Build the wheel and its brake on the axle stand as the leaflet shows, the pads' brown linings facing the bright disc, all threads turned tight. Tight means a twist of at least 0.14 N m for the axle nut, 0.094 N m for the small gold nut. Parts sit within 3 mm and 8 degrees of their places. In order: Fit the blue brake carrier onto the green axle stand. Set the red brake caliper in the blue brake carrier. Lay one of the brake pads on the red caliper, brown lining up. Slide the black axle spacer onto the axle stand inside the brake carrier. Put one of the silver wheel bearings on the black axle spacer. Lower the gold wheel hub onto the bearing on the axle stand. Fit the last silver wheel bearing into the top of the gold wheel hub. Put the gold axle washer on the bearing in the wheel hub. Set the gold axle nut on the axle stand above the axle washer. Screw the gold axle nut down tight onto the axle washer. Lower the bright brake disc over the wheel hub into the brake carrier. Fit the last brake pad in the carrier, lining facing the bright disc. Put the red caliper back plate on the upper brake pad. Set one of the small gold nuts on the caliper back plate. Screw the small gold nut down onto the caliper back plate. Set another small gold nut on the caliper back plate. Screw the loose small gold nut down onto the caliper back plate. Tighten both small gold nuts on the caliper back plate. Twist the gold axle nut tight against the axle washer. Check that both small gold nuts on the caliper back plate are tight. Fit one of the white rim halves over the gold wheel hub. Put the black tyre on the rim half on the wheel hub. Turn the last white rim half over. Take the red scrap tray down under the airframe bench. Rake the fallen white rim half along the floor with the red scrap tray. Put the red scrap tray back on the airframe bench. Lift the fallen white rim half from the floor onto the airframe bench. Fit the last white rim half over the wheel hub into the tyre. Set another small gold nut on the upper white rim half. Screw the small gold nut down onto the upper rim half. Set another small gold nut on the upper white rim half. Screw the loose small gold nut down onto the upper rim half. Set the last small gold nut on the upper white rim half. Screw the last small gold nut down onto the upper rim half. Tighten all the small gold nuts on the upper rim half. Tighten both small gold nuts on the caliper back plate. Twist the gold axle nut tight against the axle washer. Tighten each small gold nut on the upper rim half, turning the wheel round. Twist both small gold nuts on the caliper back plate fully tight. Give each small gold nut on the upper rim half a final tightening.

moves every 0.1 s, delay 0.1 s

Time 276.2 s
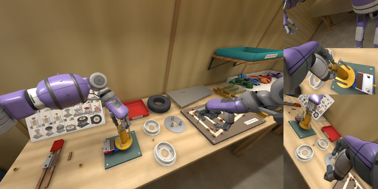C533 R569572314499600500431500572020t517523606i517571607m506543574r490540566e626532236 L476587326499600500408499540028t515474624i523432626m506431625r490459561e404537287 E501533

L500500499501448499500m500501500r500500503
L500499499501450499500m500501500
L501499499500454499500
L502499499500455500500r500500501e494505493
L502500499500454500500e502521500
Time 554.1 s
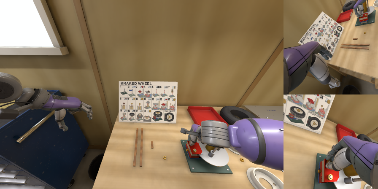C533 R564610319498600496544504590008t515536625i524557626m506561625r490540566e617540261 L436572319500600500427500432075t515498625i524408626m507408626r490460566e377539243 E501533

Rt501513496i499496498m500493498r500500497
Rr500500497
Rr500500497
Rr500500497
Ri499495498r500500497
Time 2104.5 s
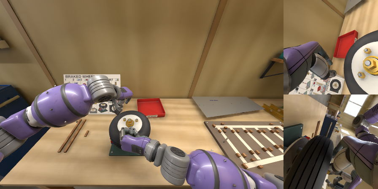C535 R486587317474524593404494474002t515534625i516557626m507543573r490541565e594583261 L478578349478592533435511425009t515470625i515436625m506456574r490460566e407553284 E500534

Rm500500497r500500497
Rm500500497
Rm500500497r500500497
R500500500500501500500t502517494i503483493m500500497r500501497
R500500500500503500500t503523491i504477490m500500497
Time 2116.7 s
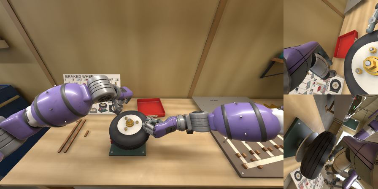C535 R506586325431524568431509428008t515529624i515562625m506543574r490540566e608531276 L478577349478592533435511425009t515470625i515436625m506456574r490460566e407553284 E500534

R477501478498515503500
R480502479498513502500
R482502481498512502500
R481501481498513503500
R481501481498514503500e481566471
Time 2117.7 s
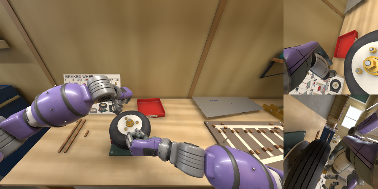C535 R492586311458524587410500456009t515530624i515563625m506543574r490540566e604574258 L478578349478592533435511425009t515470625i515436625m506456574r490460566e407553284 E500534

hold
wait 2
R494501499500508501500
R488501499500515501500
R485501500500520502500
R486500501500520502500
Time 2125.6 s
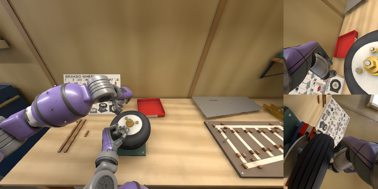C535 R482587318557524578420495560001t515534624i517557625m506545563r490544555e536605241 L478578349478592533435511425009t515470625i515436625m506456574r490460566e407553284 E500534

R499501500500505500500e495497508
Re496498505
R500500500499502500500
hold
hold
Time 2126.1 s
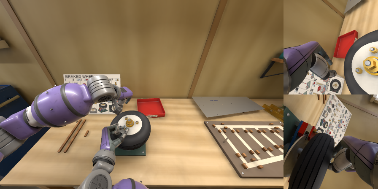C535 R482587318561525575423495564001t515534624i517557625m506545563r490544555e535604244 L478578349478592533435511425009t515470625i515436625m506456574r490460566e407553284 E500534

R500501499500502500500e499499503
R499501500500503500500t506525490e498497507
R499501500500504500500e497497509
R500500500500504500500e497497508
Re498498505
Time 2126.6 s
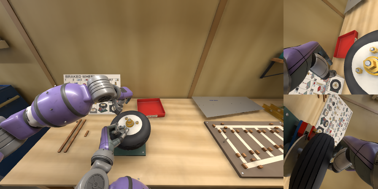C535 R482587318564525573426495567002t516534624i517557625m506545563r490544555e534603247 L478578349478592533435511425009t515470625i515436625m506456574r490460566e407553284 E500534

hold
R500501499
hold
Rt504519493i502483493
Rt501507498i500494498e500499503
R499501499t500499500i500501500e501498507
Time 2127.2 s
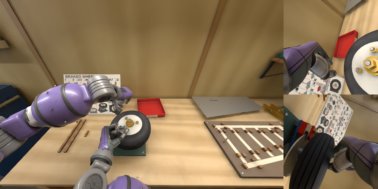C535 R482588318565524572427495568002t516534624i518557625m506545563r490544555e534603248 L478578349478592533435511425009t515470625i515436625m506456574r490460566e407553284 E500534

Rt500499500i500501500e502498509
R500500500t500498500i500501500e502497509
Rt501498500i500501500e503497509
R501498500t501496500i500503500
Rt501497500e501498506
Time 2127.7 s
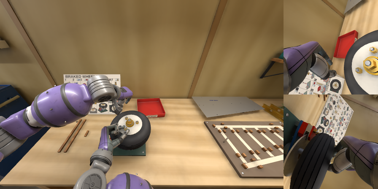C535 R482588317565525572427495568006t516531625i517560626m506545563r490544555e535602252 L478578349478592533435511425009t515470625i515436625m506456574r490460566e407553284 E500534

R500499500t500499500m500499503r500499503
Rt499501500i499501500m500499507r500497506
Ri498501500m500498507r500497506
Ri499501500m500498504r500498506
R498499499i499501500m500499503r500500505
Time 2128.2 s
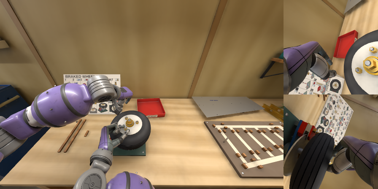C535 R482587317565525572427495568008t515530625i516563626m506543569r490540561e535601253 L478578349478592533435511425009t515470625i515436625m506456574r490460566e407553284 E500534

R497498499e499497506
R498498499m500500502r500500502e500497507
Rm500500502
Rm500501502
hold
R499500499m500501501
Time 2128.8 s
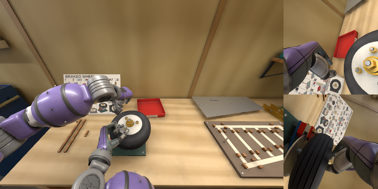C535 R481587317565525572427495568008t515530625i515564626m506543573r490540566e535601255 L478578349478592533435511425009t515470625i515436625m506456574r490460566e407553284 E500534

R495499495500497499500m500501501e501497506
R490498490499494499500e503495512
R492498493498489498500e512494518
R496499498498485496500e520496515
R499499501498483496500e525497511
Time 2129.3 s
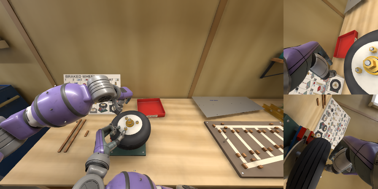C535 R478586315557524578420498559009t515530625i515564626m506544574r490540566e537599259 L478578349478592533435511425009t515470625i515436625m506456574r490460566e407553284 E500534

R499499501498483496500
R499499502498483496500
R499499503498483496500
R500500503498483496500
R500502503498484496500
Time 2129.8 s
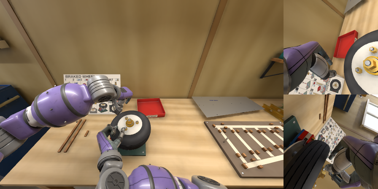C535 R476585316532524592405507532009t515530625i515564626m506544574r490540566e550597265 L478578349478592533435511425009t515470625i515436625m506456574r490460566e407553284 E500534

R500506502498489498500
R500508500
R500507500500499500500
R500504500
R501503500
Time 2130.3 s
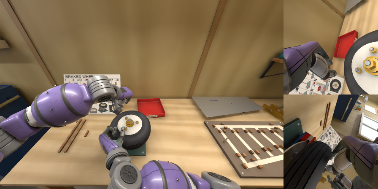C535 R476587317521524595402509519009t512530625i515563626m507544574r490540566e559595267 L478578349478592533435511425009t515470625i515436625m506456574r490460566e407553284 E500534

R501503499499499500500t504501500
R503503497499497500500t505501500
R505503495499496499500
R507503493500494499500t506501500
R508503492500493500500i500498499
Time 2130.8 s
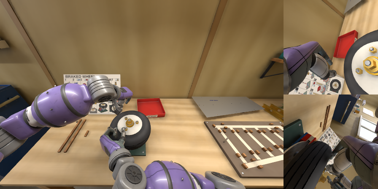C535 R477587315516524596402510514009t512531624i515565626m507544574r490540566e561595266 L478578349478592533435511425009t515470625i515436625m506456574r490460566e407553284 E500534

R511503491499492500500t507500500e526493501
R513503490499491500500i500497499e530490501
R515504491499490500500t507500500
R517503492500488499500t500499500
R520503494500487499500t497499500
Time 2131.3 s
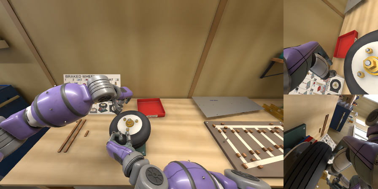C535 R482587311500524597400509498008t519531624i515564625m507544574r490540566e575591266 L478577349478592533435511425009t515470625i515436625m506456574r490460566e407553284 E500534

R522503496500486499500
R524503498499486499500t498500500i501496499
R525503501499486499500
R525503504500485499500t499500500
R525503507500485499500
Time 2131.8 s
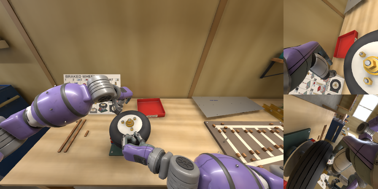C535 R492587309476524594404509473009t516530624i515564625m507544574r490540566e598577264 L478578349478592533435511425009t515470625i515436625m506456574r490460566e407553284 E500534

R524503510500485499500
R523503513499485499500i501496500
R521504516499486500500
R520503519500487500500
R517503520500487499500
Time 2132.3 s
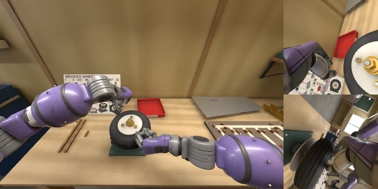C535 R502588314451524584415509448008t515530624i515564626m507544574r490540566e612556262 L478577349478592533435511425009t515470625i515436625m506456574r490460566e407553284 E500534

R514503521500488499500
R511503521500489499500
R508503519500490499500
R506503517501491499500
R504503515501492499500
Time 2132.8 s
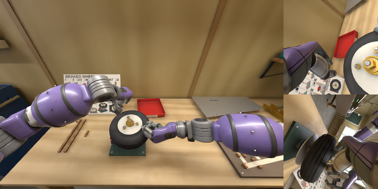C535 R507588323435524572428509432007t515530624i515562625m507544574r490540566e612540270 L478577349477592533435511425009t515470625i515436625m506456574r490460566e407553284 E500534

R503503512500494498500i500499499
R502503511500495498500
R501503508
R501502506501498500500
Ri500500501
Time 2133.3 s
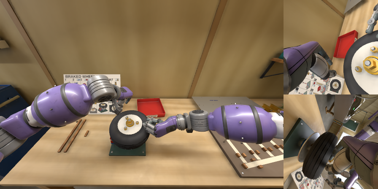C535 R508588327429524566434509425007t515530624i515562625m507544574r490540566e609536275 L478577349478592533435511425009t515470625i515436625m506456574r490460566e407553284 E500534

R499502502
R497498500500503499500
R494493497500506500500
R489494492500511501500i500500499
R485499487499515502500i500501500
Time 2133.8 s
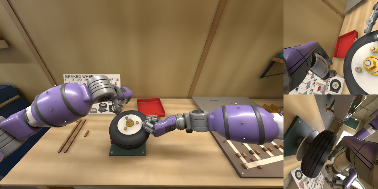C535 R506586326432524569431509429008t515530624i515562626m507544574r490540566e609536274 L478578349478592533435511425009t515470625i515436625m506456574r490460566e407553284 E500534

R483501485499517502500
R482501484499518502500
R483501484499518501500
R483501485499518502500
R483501486500518502500
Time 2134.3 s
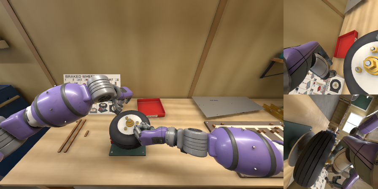C535 R498586319455524586412506453008t515530624i515563626m507544574r490540566e610556266 L478577349478592533435511425009t515470625i515436625m506456574r490460566e407553284 E500534

R483501487500518502500
R482500487500519502500
R482501487499519503500
R483501487499518503500
R485500488499516502500
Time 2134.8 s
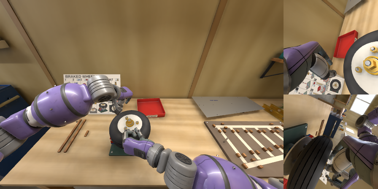C535 R490586313484524596401501484008t515530624i515563626m507544574r490540566e595584258 L478577349478592533435511425009t515470625i515436625m506456574r490460566e407553284 E500534

R490500492500510501500
hold
hold
R500500500500500500500
hold
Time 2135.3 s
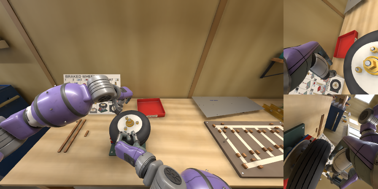C535 R488586310496524597400500496008t515530624i515563626m507544574r490540566e583594254 L478577349478592533435511425009t515470625i515436625m506456574r490460566e407553284 E500534

hold
R495500498500499494500
R490500497500499489500
R491503497500499492500
R496507499
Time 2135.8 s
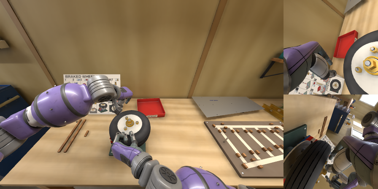C535 R485586310497524597401509495008t515530624i515563626m507544574r490540566e580594257 L478578349477592533435511425009t515470625i515436625m506456574r490460566e407553284 E500534

hold
R501503500i500501500
R503503500500499499500
R506503499500498499500
R511502498500496500500
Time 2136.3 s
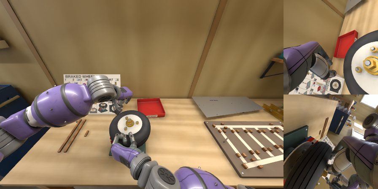C535 R485587309496524597401510494009t515530624i515564626m507544574r490540566e580594257 L478578349478592533435511425009t515470625i515436625m506456574r490460566e407553284 E500534

R515502498499494500500
R518502499499493499500
R518502500500494499500i501496499
R515502501500495500500
R510502502499496500500i501495498
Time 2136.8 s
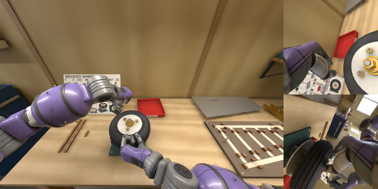C535 R492587308486524596402510484010t515530624i515566626m507544574r490540566e592587256 L478578349478592533435511425009t515470625i515436625m506456574r490460566e407553284 E500534

R506502502i501495498
R502501501i501495499
R499497501500502501500
R495494502500504502500
R487496503499507506500i500498500
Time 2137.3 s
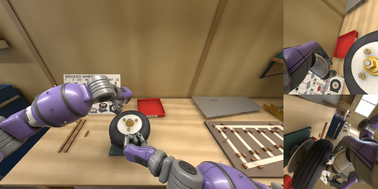C535 R493587309485524596402508482007t515530624i516561625m507544574r490540566e596584256 L478578349478592533435511425009t515470625i515436625m506456574r490460566e407553284 E500534

R482499503499509508500i499502501
R487501502499507506500
Ri500502500
Ri500501500
hold
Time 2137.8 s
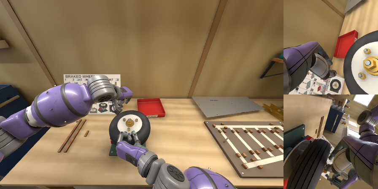C535 R488586310493525597400500492008t515530624i515562625m507544574r490540566e586593254 L478577349478592533435511425009t515470625i515436625m506456574r490460566e407553284 E500534

R499501500
R496502504500503502500
R494503509500506504500
R495502511500505504500
R498501510
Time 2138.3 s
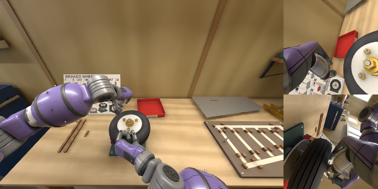C535 R487587313497525597400496497008t515530624i515563625m507544574r490540566e582595253 L478578349478592533435511425009t515470625i515436625m506456574r490460566e407553284 E500534

R500501509500501501500
R500501508
hold
R500500502
hold
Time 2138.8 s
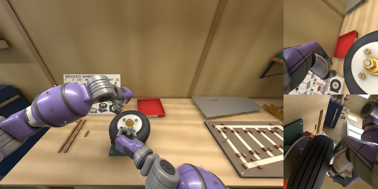C535 R486587316498525597400495499008t515530624i515563625m507544574r490540566e581595254 L478577349478592533435511425009t515470625i515436625m506456574r490460566e407553284 E500534

hold
Rt500502500i500498500
Rt500505500i500495500
hold
Rt500504500i501495500
Rt500501499i500498499
Rt500506498i501494498m500500498r500500499
Rt501510497i502490497m500500497r500500497
Rm500500497
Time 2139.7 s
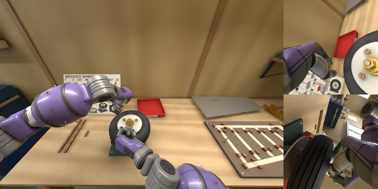C535 R486587316498525597400495499002t515534624i516559625m507544574r490540566e581595254 L478578349478592533435511425009t515470625i515436625m506456574r490460566e407553284 E500534

Ri501490497m500500497r500500497
Rm500500497r500500497
Rm500500497r500500497
Rm500500497r500500497
hold
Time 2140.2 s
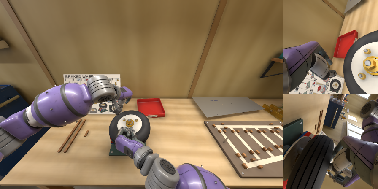C535 R486587316497525597400495499001t515535624i516558626m507544569r490540561e581595254 L478578349478592533435511425009t515470625i515436625m506456574r490460566e407553284 E500534

Rt501512497i502488496m500500497r500501497
R500500500500501500500t502518494i503482493m500500497
R499500500500503500500t502519493i503481492m500500497
R499500500500506500500t502520493i503480492m500501497r500501499
R498500500500509500500i504480492e483508496
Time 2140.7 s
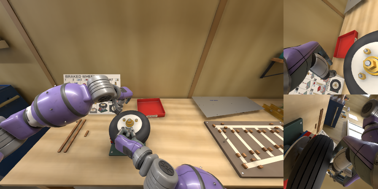C535 R486587316500525597400495502001t515535624i516557625m507544564r490541557e580596254 L478578349478592533435511425009t515470625i515436625m506456574r490460566e407553284 E500534

R498500500500510500500r499501499
R498500500500509500500
R499502500500507499500
R500503500500505499500t505518493r500501500
hold
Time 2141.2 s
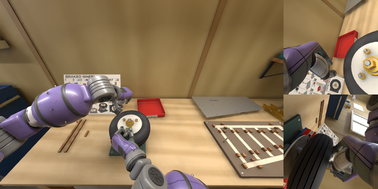C535 R486587317514524596401495516000t514538624i522553625m507545563r489543556e571600251 L478578349478592533435511425009t515470625i515436625m506456574r490460566e407553284 E500534

R500503501499501500500
Rt506518493i497483492
hold
Rt506514495i497484493
R500503500t501505499i497494498
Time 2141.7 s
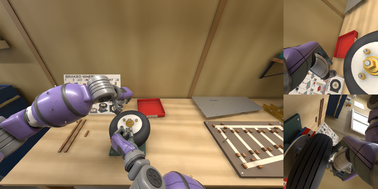C535 R486587317516524596402494518000t514537624i524553625m507545563r489543556e569601251 L478578349478592533435511425009t515470625i515436625m506456574r490460566e407553284 E500534

R500502500t499500500i499501500
R500501500t499499500i500503501
R500499500t500499499i501503500
R500499500t500498500i500503500
Rt501495500i499507500m500499503r500499503
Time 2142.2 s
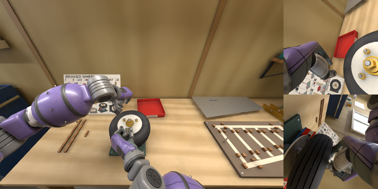C535 R486587316516525596402495518000t513535624i523555625m507545563r489543556e569601251 L478578349478592533435511425009t515470625i515436625m506456574r490460566e407553284 E500534

R500499500i495509500m500498507r500498506
Ri494507500m500498507r501497507
Ri495503500m500500507r500498506
Rt501499500i497500500r500499504
Rm499500503
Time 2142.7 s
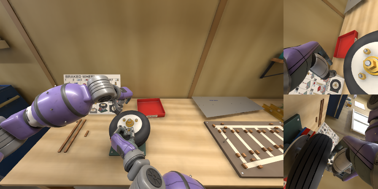C535 R486586316516525596402495518008t514530624i517564625m507543572r490540564e569601251 L478578349478592533435511425009t515470625i515436625m506456574r490460566e407553284 E500534

hold
Ri499500500m500500501r500500501
R501501501500497500500
R502502501500493500500
R504502501500488500500m500500501
R505503502500485500500
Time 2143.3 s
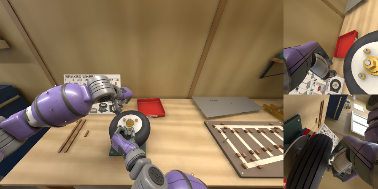C535 R486587316512525596401495513009t515530624i515564625m507543574r490540566e572600252 L478578349478592533435511425009t515470625i515436625m506456574r490460566e407553284 E500534

R504503502500486500500
R503502501500490500500
hold
R500500500
hold
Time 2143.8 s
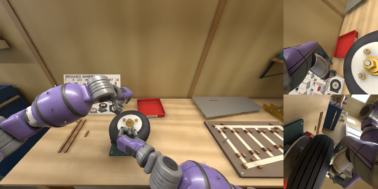C535 R487588317493524597400495494009t515530624i515564625m507543574r490540566e584593255 L478578349478592533435511425009t515470625i515436625m506456574r490460566e407553284 E500534

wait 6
Rt500504500i500496500
hold
Rt500504500i501496500
Rt500504500i501496500
Ri501496500
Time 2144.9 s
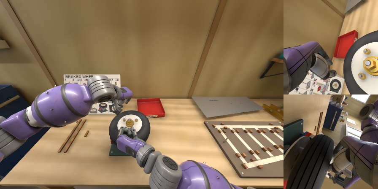C535 R487588317493524597400495494004t515533624i516561625m507543574r490540566e584593255 L478578349478592533435511425009t515470625i515436625m506456574r490460566e407553284 E500534

Rt500501500i500499500
Rt500505498i500495498m500500498r500500498
Rt501509497i501491497m500500497r500500497
Ri501491497m500500497
Rt501509497i502490497m500500497r500500497
Rm500500497r500500497
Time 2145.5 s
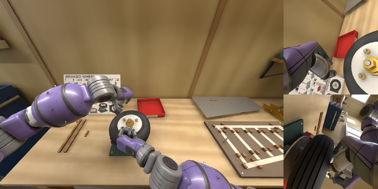C535 R487588317493524597400495494001t515535624i516559625m507544571r490540563e584593255 L478578349478592533435511425009t515470625i515436625m506456574r490460566e407553284 E500534

Rm500500497
Ri501491497m500500497r500501497
Rt501514496i502486495m500500497
R499500499500502500500t501516495i502484494m500500497r500501497
R498500500500505500500t502516495m500500497
R498500500500508500500i503484494m500500497r500501498
